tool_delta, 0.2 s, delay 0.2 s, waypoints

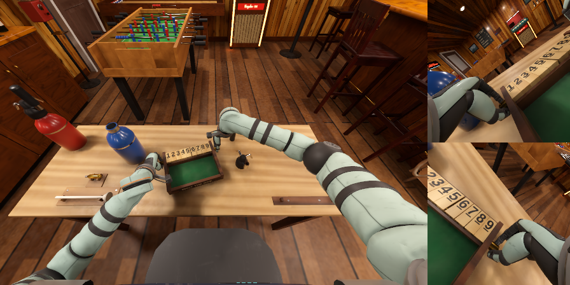R 14 547 376, -4 92 -39, -27 36 89, 4, tips 14 28 104, 13 50 105, 6 38 52. L -227 544 298, 6 94 32, 28 30 -91, 5, tips 14 -26 104, 14 -50 105, 6 -37 56. Base. Head 0 46. Camera 581, 0 80 60, 100 0 0

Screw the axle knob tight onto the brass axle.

R501501498536500505497t501513496i502488496 L499502500527500505495t500490497i501510497m500500498 B500500500 E500500
